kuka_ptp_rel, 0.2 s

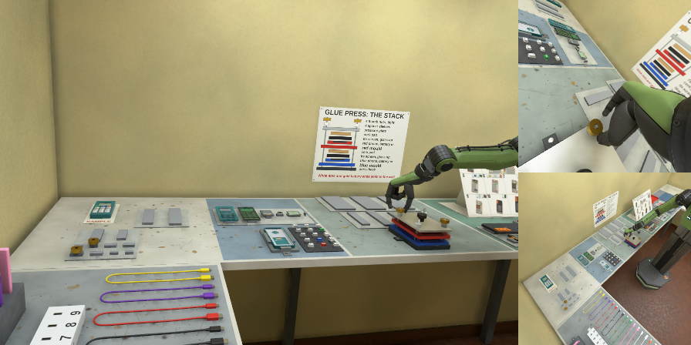R joints -18 36 109 -66 62, 384 -401 89, 2 -3 -100, 73 -68 4, 21, tips 9 21 124, 15 69 125, 7 44 74, -10 40 66. Torso joints 825. Base. Camera 863 882 478, 0 -97 -23, -100 -2 7

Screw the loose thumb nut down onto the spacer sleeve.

PTP_REL {A1 -0.09, A2 -2.85, A3 2.39, A4 -1.99, A5 -1.89}
GRIP(17.9)
SET_thumb({thumb_x 0.2, thumb_y 1.1, thumb_z 0.9})
SET_index({index_x 0.0, index_y 1.9, index_z 0.0})
SET_base({forward -0.1, left 0.0, turn_left -0.06})
